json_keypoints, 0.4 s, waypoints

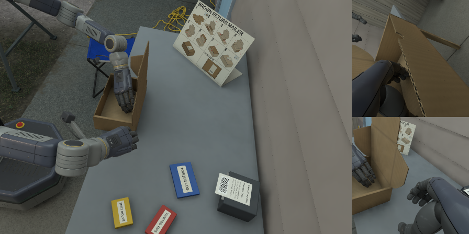R 660 -242 964, -11 41 -91, 76 62 18, 48, tips 15 15 124, 21 78 125, 4 79 126, -12 79 121, -27 80 109. L 633 38 833, 46 -3 -89, -1 100 -4, 89, tips 8 5 124, 17 -100 124, 4 -98 125, -12 -98 122, -28 -99 105. Base. Camera 793 -675 1663, 4 63 -77, 98 12 15
{"right": {"points": [673.4, -290.7, 1072.3, 633.6, -263.0, 957.3, 685.7, -220.6, 969.9], "thumb": [15.2, 15.3, 124.3], "index": [20.8, 78.5, 125.2], "middle": [4.1, 78.8, 125.7], "ring": [-12.1, 79.2, 121.1], "little": [-27.0, 80.4, 109.3]}, "left": {"points": [578.3, 41.3, 940.2, 632.6, 92.4, 831.5, 633.4, -16.5, 835.4], "thumb": [7.7, 4.9, 123.7], "index": [16.5, -100.2, 124.4], "middle": [3.7, -97.9, 125.2], "ring": [-12.4, -98.2, 122.0], "little": [-27.9, -99.0, 105.2]}, "base": [0.0, 0.0, 0.000]}

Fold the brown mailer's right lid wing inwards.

{"right": {"points": [690.0, -307.8, 1072.6, 650.5, -258.1, 965.1, 712.6, -231.5, 976.5], "thumb": [14.9, 14.8, 124.5], "index": [21.1, 78.6, 125.6], "middle": [4.1, 78.5, 125.3], "ring": [-12.1, 79.1, 121.1], "little": [-27.1, 80.4, 109.3]}, "left": {"points": [579.0, 41.9, 927.8, 631.5, 93.2, 818.7, 631.8, -13.8, 821.2], "thumb": [14.8, 4.5, 124.6], "index": [21.1, -96.7, 126.0], "middle": [4.0, -98.0, 125.2], "ring": [-12.4, -98.4, 122.0], "little": [-28.0, -98.5, 105.5]}, "base": [-0.1, 0.0, 0.000]}
